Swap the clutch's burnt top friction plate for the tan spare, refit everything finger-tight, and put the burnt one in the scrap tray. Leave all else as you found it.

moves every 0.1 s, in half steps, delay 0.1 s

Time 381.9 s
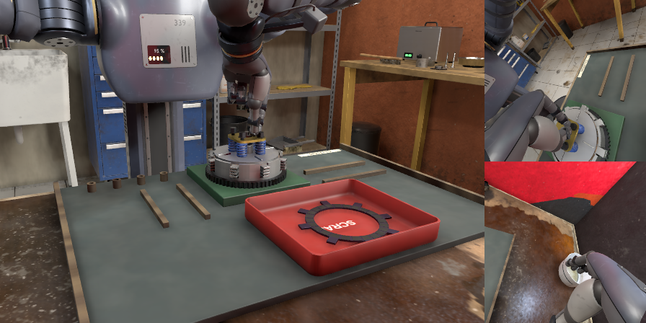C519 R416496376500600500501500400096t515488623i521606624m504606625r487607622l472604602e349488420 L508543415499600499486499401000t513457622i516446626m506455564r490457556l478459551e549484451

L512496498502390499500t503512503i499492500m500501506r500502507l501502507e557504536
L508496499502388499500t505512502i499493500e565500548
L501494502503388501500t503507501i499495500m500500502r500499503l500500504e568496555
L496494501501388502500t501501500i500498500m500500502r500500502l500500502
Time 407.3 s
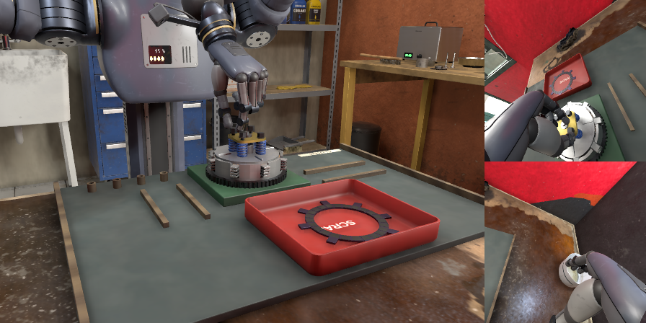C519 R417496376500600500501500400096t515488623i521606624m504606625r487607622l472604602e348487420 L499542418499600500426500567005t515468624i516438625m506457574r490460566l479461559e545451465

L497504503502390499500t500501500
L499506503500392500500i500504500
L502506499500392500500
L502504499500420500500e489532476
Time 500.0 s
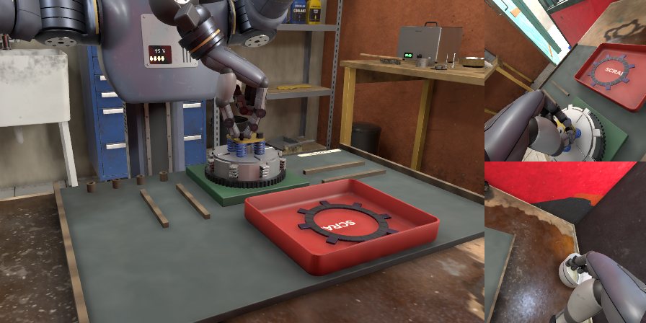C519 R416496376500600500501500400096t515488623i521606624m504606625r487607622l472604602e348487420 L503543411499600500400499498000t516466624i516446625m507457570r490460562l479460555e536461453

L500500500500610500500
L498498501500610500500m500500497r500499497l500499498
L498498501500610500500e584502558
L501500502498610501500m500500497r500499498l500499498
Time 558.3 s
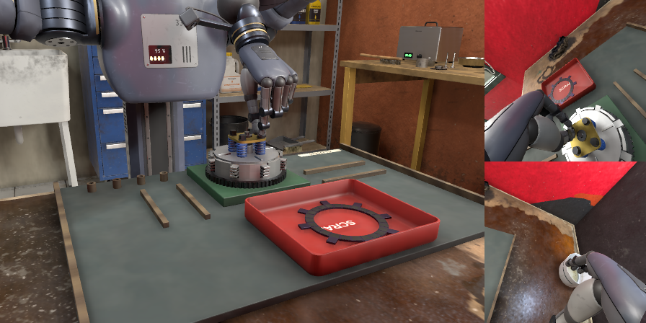C519 R416496376500600500501500400096t515488623i521606624m504606625r487607622l472604602e349488420 L510543414500600500455500589000t516463625i517444627m507456565r490459558l479459552e563460473

hold
Lt499488496i502512496r500500501
hold
L503506501501508502500t499486496i502514495m500500499r500499499l500500499
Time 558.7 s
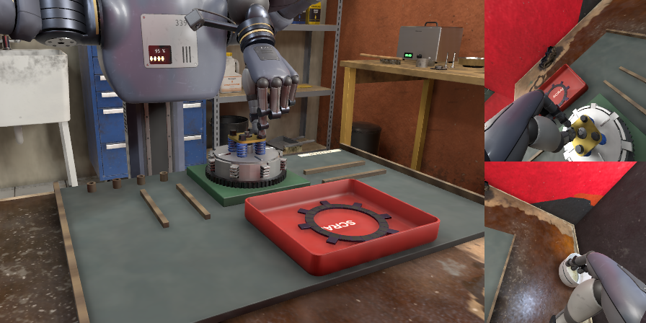C519 R416496376500600500501500400096t515488623i521606624m504606625r487607622l472604602e349488420 L510543414500600500466500594000t517464625i516444626m507456567r490459560l479459554e566461475

L503506501501526502500t499485495i503515494r500499498
L503508501502538499500
L503508501502540499500t498487496i502514495m500500498l500499499
L504508500502530499500t498491497i500507498m500500499e518508519
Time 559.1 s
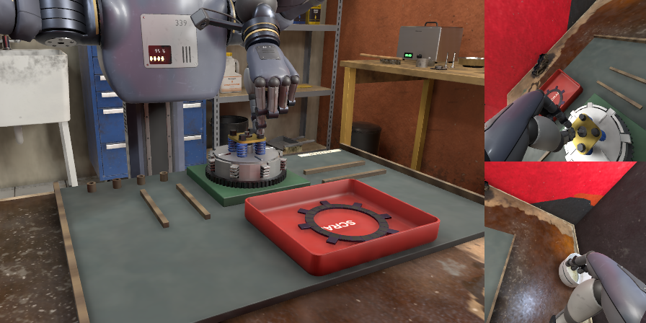C519 R416496376500600500501500400096t515488623i521606624m504606625r487607622l472604602e349488420 L510543414500600500482500598000t517463625i517447625m507456566r490458558l478459553e570463478

L504510500500514500500t498491497m500500501r500501501l501500501e508502510
hold
hold
L504504500t499492498m500500502r500500501l501500501
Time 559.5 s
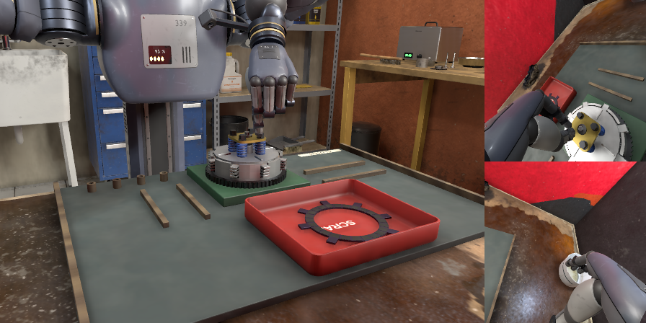C519 R416496376500600500501500400096t515488623i521606624m504606625r487607622l472604602e349488420 L510543414500600499496501600000t517462624i516447626m507456565r490458558l478459553e572463481

L505494502t499495498i501504498m500500503r500500502l500500502
L505470502t499503500i500496500m500501505r500502503
L502440506i499494500m500500506r500503504
L500418522t499513501i498486500m500500505r500502504l501502503e500460545
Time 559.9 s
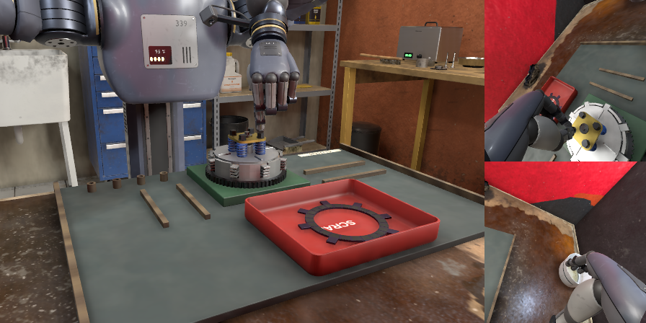C519 R417496376500600500501500400096t515488623i521606624m504606625r487607622l472604602e349488420 L511540415500600500496500600000t516460624i517447625m507456569r490459561l479459555e572462483

L500414539t499519501i498481500r500500502l501502503e502458557
L499422543i499484500r500500502e504468556
L500438540t500510500i500490500r500499501l500500502e505478547
L500464523
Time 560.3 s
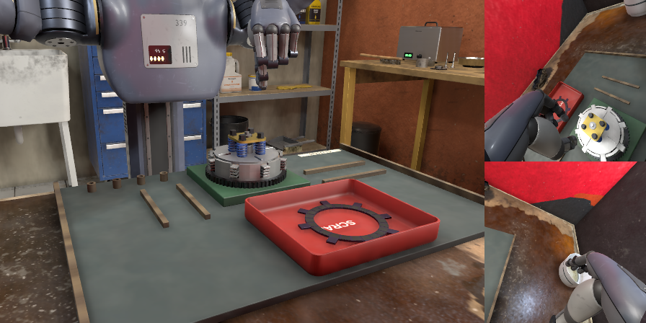C519 R417496376500600500501500400096t515488623i521606624m504606625r487607622l472604602e349488420 L511522421500600499496501600019t515477625i515429625m507456574r490461564l479461558e573454494

L500488506r500499501
hold
hold
hold
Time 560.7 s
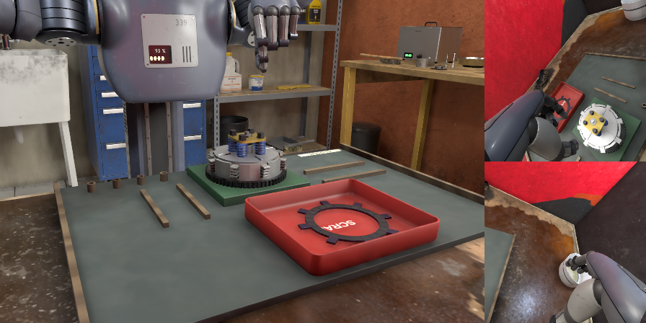C519 R417496376500600500501500400096t515488623i521606624m504606625r487607622l472604602e349488420 L511517424500600500496500600025t515481625i515426625m507456574r491460566l479461559e573453498

hold
hold
hold
hold
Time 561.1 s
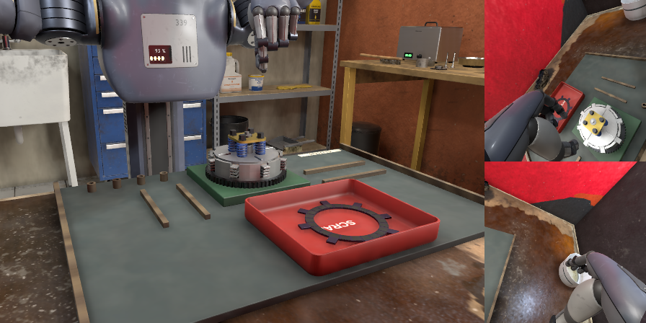C519 R417496376500600500501500400096t515488623i521606624m504606625r487607622l472604602e349488420 L511517424500600500496500600025t515481625i515426625m507456574r491460566l479461559e573453498

hold
hold
hold
hold
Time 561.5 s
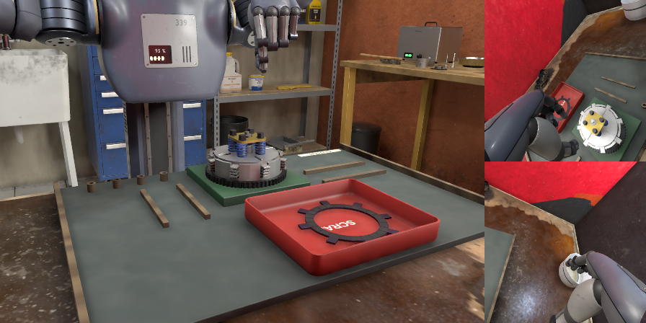C519 R417496376500600500501500400096t515488623i521606624m504606625r487607622l472604602e349488420 L511517424500600500496500600025t515481625i515426625m507456574r491460566l479461559e573453498

done
